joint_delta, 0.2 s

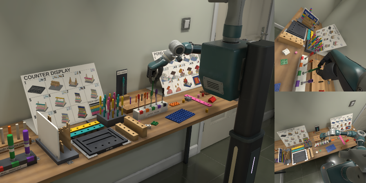R joints 71 42 -76 116 69 -55 6, 486 25 198, 11 5 -99, 41 91 9, 0, tips 15 37 124, 16 56 125, 7 44 72, -10 40 64, -21 39 58. Torso joints 710. Base. Camera -709 1152 785, 71 -60 -37, -64 -77 4

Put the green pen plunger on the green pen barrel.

R495501498499496503499500t500502499i500499500m500500500r500500500l500500500 B500500500
